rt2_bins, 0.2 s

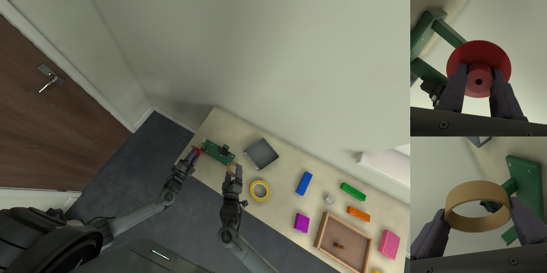R 390 -61 140, 93 17 -34, -38 32 -87, 80. L 410 158 105, 99 -17 0, 9 52 85, 33. Base. Camera 212 22 931, 35 14 -93, 38 -92 0

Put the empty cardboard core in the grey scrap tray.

0 138 109 129 143 151 118 54 128 128 128 128 128 128 198 128 128 128
